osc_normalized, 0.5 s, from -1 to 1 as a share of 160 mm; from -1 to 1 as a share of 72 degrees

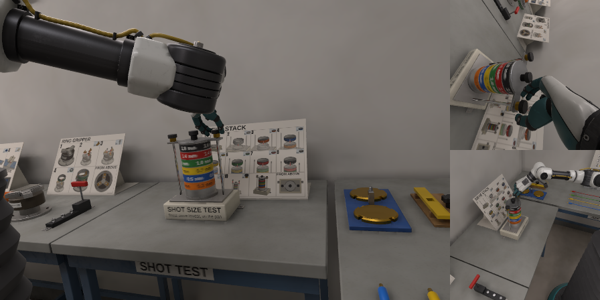R 504 -536 277, 39 -40 -83, 70 72 -1, 40, tips 15 19 124, 24 74 125, 6 74 125, -10 40 66, -22 39 59. Base. Camera -421 -513 367, 98 -5 -17, -7 -99 -11

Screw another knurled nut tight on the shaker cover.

[0.002, -0.020, 0.005, 0.002, -0.006, 0.478, 0.51, 0.000, 0.064, 0.000, -0.001, -0.063, 0.000, 0.000, -0.062, 0.000, 0.000, 0.000, 0.000, 0.000, 0.000, 0.000, 0.000, 0.000, 0.000]
